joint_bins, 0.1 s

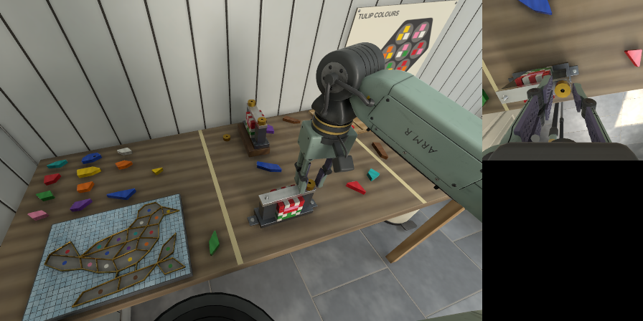R joints 108 101 -67 121 -68 103 -151, 488 -267 107, 0 0 -100, -19 -98 0, 32. Torso joints 615. Base. Camera 233 -24 487, 67 -21 -71, -30 -95 0

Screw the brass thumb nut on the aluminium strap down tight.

128 129 128 128 129 127 127 34 128 128 128 128
